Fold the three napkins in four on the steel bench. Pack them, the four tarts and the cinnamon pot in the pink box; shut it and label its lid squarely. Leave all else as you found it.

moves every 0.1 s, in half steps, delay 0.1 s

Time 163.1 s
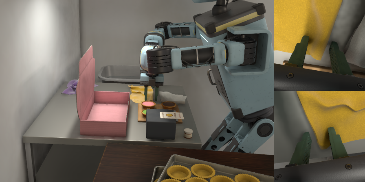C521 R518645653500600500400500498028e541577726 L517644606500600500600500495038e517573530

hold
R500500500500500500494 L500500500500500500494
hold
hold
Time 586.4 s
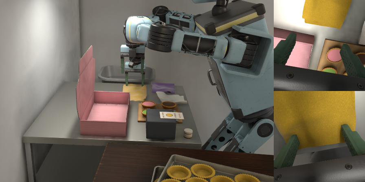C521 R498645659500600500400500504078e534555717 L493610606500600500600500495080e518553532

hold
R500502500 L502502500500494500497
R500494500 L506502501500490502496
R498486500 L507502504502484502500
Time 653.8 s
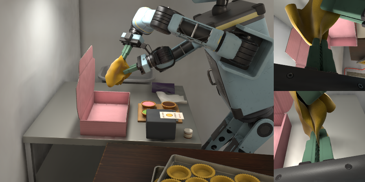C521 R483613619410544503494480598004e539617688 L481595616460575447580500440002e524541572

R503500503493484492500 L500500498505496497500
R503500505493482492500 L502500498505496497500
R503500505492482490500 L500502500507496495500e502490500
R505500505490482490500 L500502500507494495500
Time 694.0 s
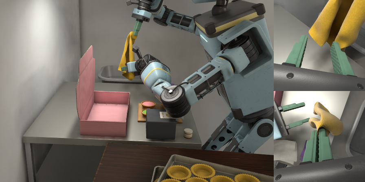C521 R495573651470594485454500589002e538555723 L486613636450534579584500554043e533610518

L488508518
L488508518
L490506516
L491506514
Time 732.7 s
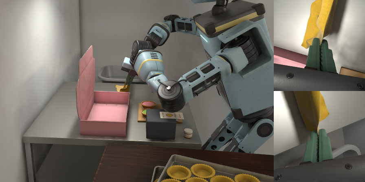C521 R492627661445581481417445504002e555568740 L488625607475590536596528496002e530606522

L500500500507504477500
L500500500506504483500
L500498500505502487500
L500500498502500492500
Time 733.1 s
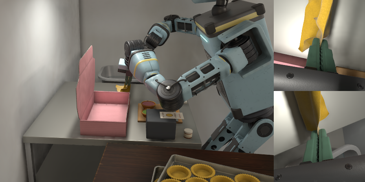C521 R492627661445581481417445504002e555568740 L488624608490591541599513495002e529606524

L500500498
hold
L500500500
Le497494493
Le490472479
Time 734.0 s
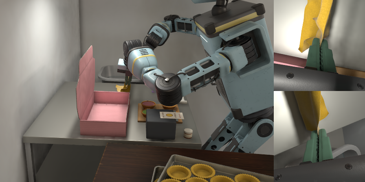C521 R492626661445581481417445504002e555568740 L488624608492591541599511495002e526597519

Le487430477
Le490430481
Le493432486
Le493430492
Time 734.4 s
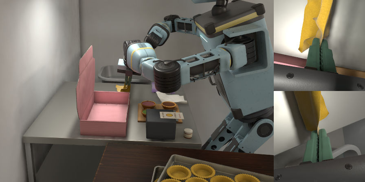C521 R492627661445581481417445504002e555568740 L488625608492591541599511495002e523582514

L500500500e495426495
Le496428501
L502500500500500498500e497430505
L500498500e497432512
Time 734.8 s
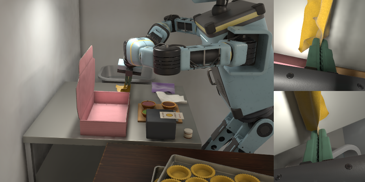C521 R492627661445581481417445504002e555568740 L488625608492591541599511495002e522563514

Le501430513
Le502432519
Le503436523
L502500500500500500500e505436526
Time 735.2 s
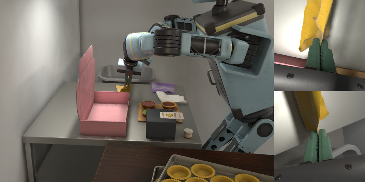C521 R492627661445581481417445504002e555568740 L488625608493591541599510495002e522549518

Re500500500 L500498500e508438528
Le507444534
Le509446535
Le509454535
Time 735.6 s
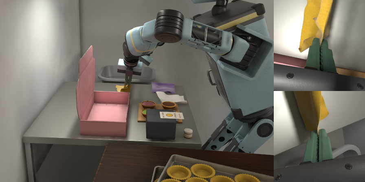C521 R492626661445581481417445504002e555568740 L488625608492591541599511495002e523539523

Le509460533
hold
hold
hold
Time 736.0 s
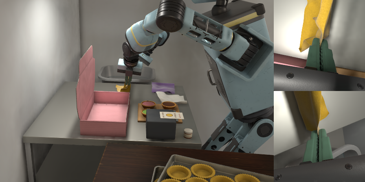C521 R492627661445581481417445504002e555568740 L488625608492591541599511495002e525531529

hold
R500498500 L500500500508500502500
R498496500502500500500 L500500500516502503500
R498494500 L503502497523504505500
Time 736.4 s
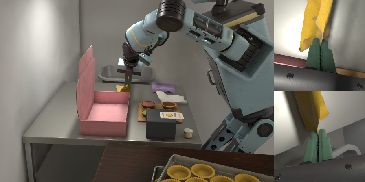C521 R492626661445581481417445504002e554568740 L488625608492589544599512495002e525533526

L503502497527504506500
R500496500500500498500 L504502499527504506500
L504500499527504506500
L504500499522504511500
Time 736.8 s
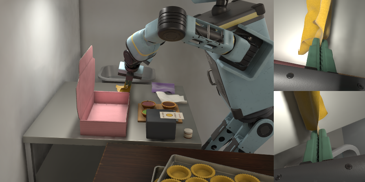C521 R492625661445582482416445504002e554567739 L489625607490580559599516495002e525539517

R502502502502502498500 L503502497515502516500
R503502503 L502500498510502519500
R503502503502502498500 L502500498508502518500
R503502503 L504502499508502518500
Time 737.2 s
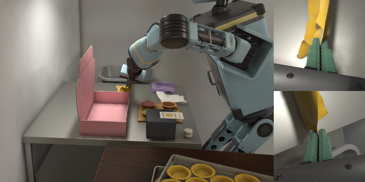C521 R492625661446582482416446504002e554567739 L490625608483570569596528495002e526542512

R505502503502502498500 L506500499508502518500
R505504503 L508500502505502515500e500478518
R505504503502502498500 L506504499499500516500e500470527
R506506501 L503508495494498517500e500472527
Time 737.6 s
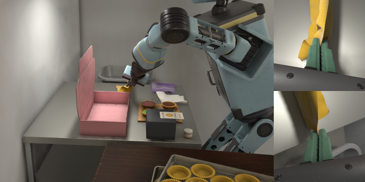C521 R493626661447583483416447504002e553567739 L491625608477564573592539496002e526538514

R506506501502500498500 L501506494495496515500e500480518
L501504494496496509500e500490510
hold
L500502498
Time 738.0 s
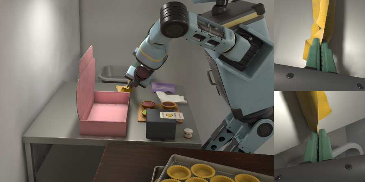C521 R494627660447584484415447504002e553567739 L491627607469564571588547496002e526534519

hold
hold
hold
R502502502 L502502498495498503500e500492508
R505506503502502498500 L506504499489494504500e500486520
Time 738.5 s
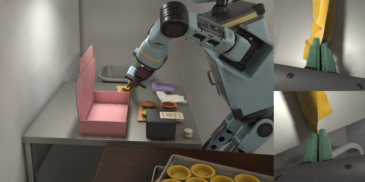C521 R494627660448584484415448504002e553567739 L491627607469564570588548496002e526534519

R510510502 L511508498483490504500e499478531
R512512503502502500500 L511510498480488506500e499476543
R514512501504502501500 L513512499478488507500e500470555
R516514501504502499500 L515514497476486507500e501472562
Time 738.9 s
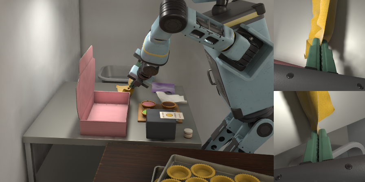C521 R496628661448584486415448504002e553568739 L493628607462569561586550497002e526530525

R514514501504502499500 L517514498476486507500e502472566
R515514499502502498500 L516514500478488505500e503474568
R516516500502502498500 L516514500479488502500e508476575
R518516500502502498500 L519516498480486500500e510478574
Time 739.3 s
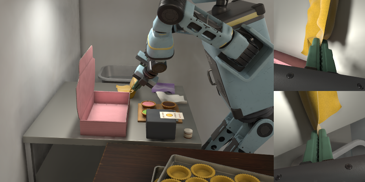C521 R499631661448585489414448504002e552569738 L496631607453576545584554496002e526525539

R521516498505502497500 L521518498480486498500e510486568
R521518498505502497500 L520518500480488498500e509490561
R519518498505504497500 L518516500480490498500e508496555
R521516498503504497500 L520516500484490499500e506500546
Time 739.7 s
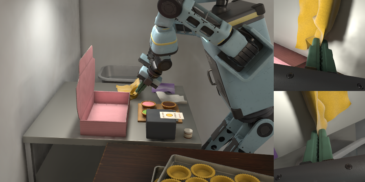C521 R504636660450586492413450504002e551571737 L501635607450583526585553496002e529521556

R521516498503502495500 L520516500486490497500e506502540
R521514498503502495500 L521516498488492497500e503504531
R518514500505502497500 L521514498488494497500e502506527
R518514500505502497500 L521514498488496497500e500508520
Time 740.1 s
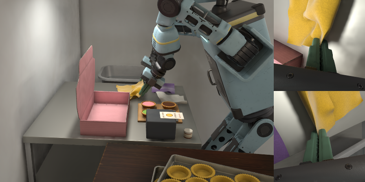C521 R508639660453588495412453504002e550572736 L505638607450585516586551496002e530522562

R518512500503502495500 L518512500490494498500e498510518
R519512498 L516512500493496496500e496510509
R513508499503500497500 L512508501494498499500e493510503
R508508500 L508506500498498500500e493512496
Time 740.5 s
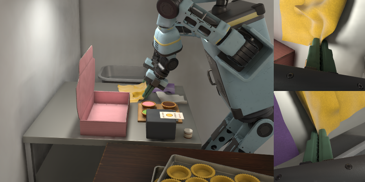C521 R512641660455589498411455504002e549574735 L509641606451587507587549495002e529524566

R504502499 L504502499e495506495
Le498502498
hold
hold
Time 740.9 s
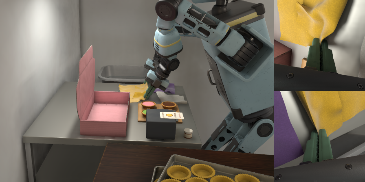C521 R513642660456590499410456504002e549574734 L510642606452587506587549496002e528526566

hold
R500500500500502500510 L500500500500500500510
R500500500500502500507 L500500500500500500507e494508490
R500500500500500500500 Le491510486
L500500500500500500497
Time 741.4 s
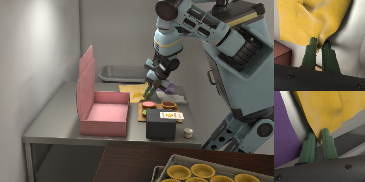C521 R513642660456590499410456505010e548574734 L510642606452587506587549496009e528526565

hold
L500500500500500500506
hold
hold
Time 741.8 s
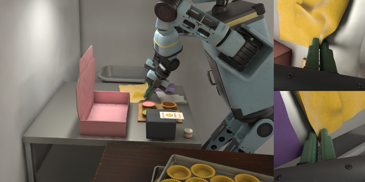C521 R513642660456590499410456504008e548574734 L510642606452587506587549496007e527527564

R500500500500500500508 L500500500500500500508
Le494506490
R500498500
hold
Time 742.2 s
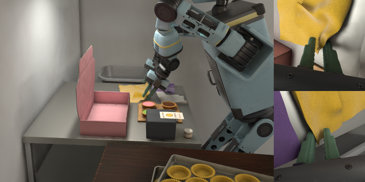C521 R513642660456590499410456504016e548574734 L510642606452587506587549496015e527527563

R500496500 L500496500498500498503e498502491
R500490500500500498500 L502490500e496500481
R502482500501498496505 L502482500501498496503e496498472
R504476499501498494500 L502476498501498494500e496496462
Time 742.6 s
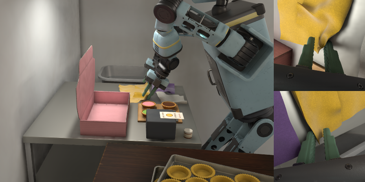C521 R513641660456590499410456504016e548574734 L510641606453588506588548496018e526528561

R504474499499498494505 L502474498500498492500e496496460
R504476499500498492500 L504476499500498490500e498494463
R498478500500498490503 L500478500501498488505e499494465
R492486498501498488500 L497486497501498486500e498500465
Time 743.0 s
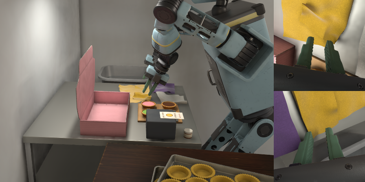C521 R514635660461592498408461503024e549570735 L511635606457590505590543497021e525527553

R482490498501496488503 L488490497501496486504e494510464
R472488496501496488500 L478490497501496484500e489522457
R464492496501496486503 L472492496502496482500e489524457
R458492495501496484500 L468492495502496482500e493520468
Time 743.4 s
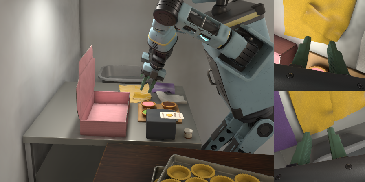C521 R509632659471596498404471500033e546566733 L508632605469595505595531500030e523530542

R456494494501494484503 L468494495500496482505
R458496495501494486500 L468496495500496484500
R458498495501496486500 L468500497501494486500
R458504495501496486500 L470506496499494485500
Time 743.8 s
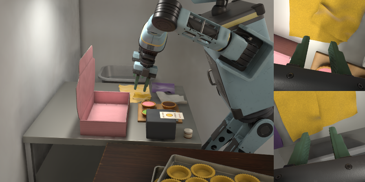C521 R501631658481598498402480496036e542565729 L502631605480598504598520503035e522533539

R458510495501496486500 L469508493500496484500
R457512492501496486500 L466512495499496485500
R457514492501496486503e473502463 L466514495499494485504
R461516493501496488500 L470516496499496487500
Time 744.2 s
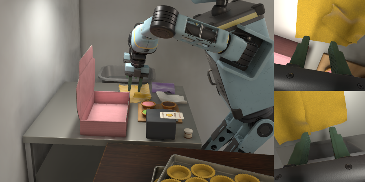C521 R492633657492600498401491493036e537566723 L495633604491600503599508506035e520540537

R466514495500496490500 L475514494498496489500
R474512496500498492500 L480512496498498491500
R484506497501498496500 L488506497
R494504499 L496502499
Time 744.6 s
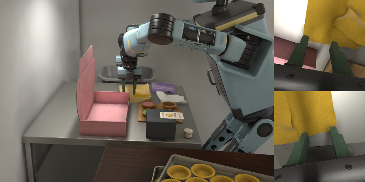C521 R484636656500600498400500491039e532568715 L489636603500600502600499509039e518546538

R498500500500500500500
L500500500500498500500
R500500500
hold
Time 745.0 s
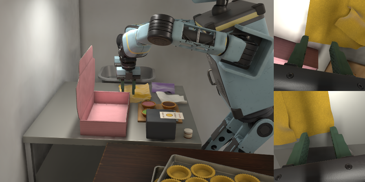C521 R483636656501600498400501490039e531568715 L489636602500600502600500510039e518546538

R500504500 L500506500
R500514500 L498514502
R498522502 L496522501e498506508
R496528501 L496526501
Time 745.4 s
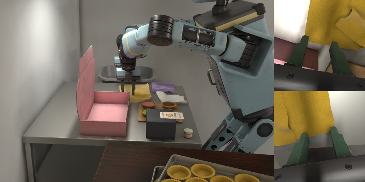C521 R483638656501600498400501490039e531569715 L488638603501600502600499510039e517548539

R498528500 L496526499
R498524500 L498526500
R498520500 L500520500
R500516500 L500516500
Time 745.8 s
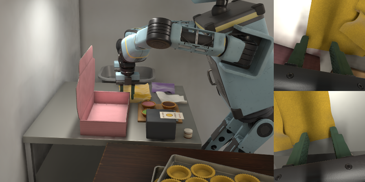C521 R483643656501600498400501490039e531572714 L488643603500600502600499510039e517550540

R500512500 L500510500
R500506500 L500508500
R500506500
hold
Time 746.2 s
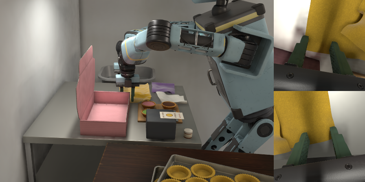C521 R483645656500600498400500490039e531573714 L488645603500600502600500510039e517552541

hold
R500508500500500500496 L500504500500500500495
hold
hold
hold
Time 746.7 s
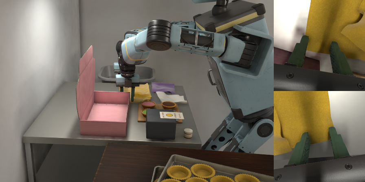C521 R483645656500600499400500490035e531573713 L488645603500600502600500510039e517552541

hold
hold
R500508502500500500495 L500504500500500498496
hold
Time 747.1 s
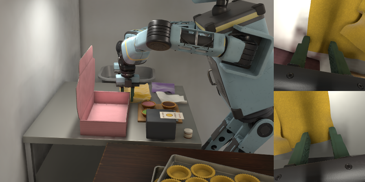C521 R483645656500600499400500490035e531573713 L488645603500600502600500510035e517552541

hold
hold
R500506502500500500496 L500504500500500500495
hold
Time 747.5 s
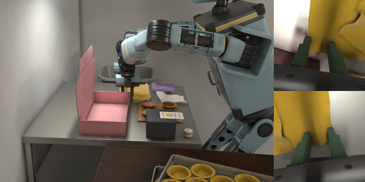C521 R483645656500600499400500490027e531573713 L488645603500600502599499510026e517552541

hold
R502506500500500500496 L500504500500500500496
hold
R500506502
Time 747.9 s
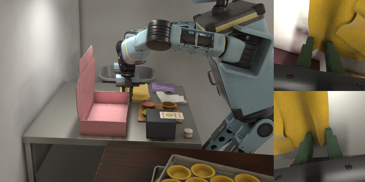C521 R483645656500600499400500490023e531573713 L488645603500600502599500510022e517552541

R500506502500500498495 L500504500500502500495
hold
hold
R500506500500500500496 L500504500500500498496
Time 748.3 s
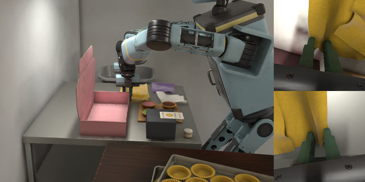C521 R483645656501600499401501490018e531573713 L488645603500600502600500509017e517552541

hold
hold
R502506500498502500496 L500504500500500500496
Re500496500
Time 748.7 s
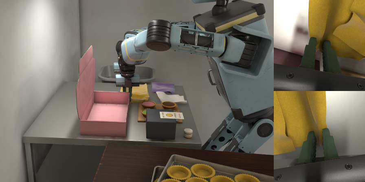C521 R483645656500600499400500490010e531573713 L488645603501600502600499509009e517552540

R500506502500500500500
hold
hold
R502506502500500498497 L498504500500500500497
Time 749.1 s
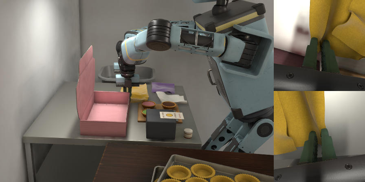C521 R483645656500600499400500490009e531572713 L488645603500600502600499509009e517552541

hold
R500506500500500500505 L498504498500500500505
R500506500500500500495 L500504498500500500495
hold
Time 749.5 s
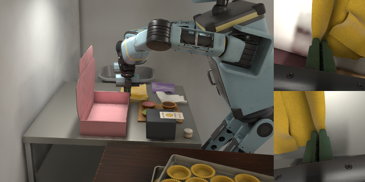C521 R483645656500600499400500490006e531572713 L488645603500600502600500509004e517552540

L500502500
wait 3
R502498502 L500496500
R502492502 L500490500
R500482502 L500480502
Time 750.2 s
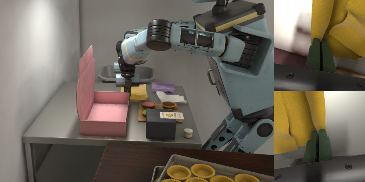C521 R483645656501600499400501490002e531572713 L488645603500600502600499509002e517552540

R502474502 L502474502
R502470502 L502470502
R502468502500502502500 L500468502e503478503
R502466502 L499466504500502500500
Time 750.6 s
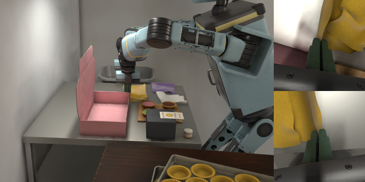C521 R483639656500600499400500490002e532569715 L488639603500600502600500509002e518548539

R503464505500502500500 L499464504
R503460505 L497460503500502500500
R503460505500504498500e507474508 L497460505500504500500
R503456505 L497456505500504500500
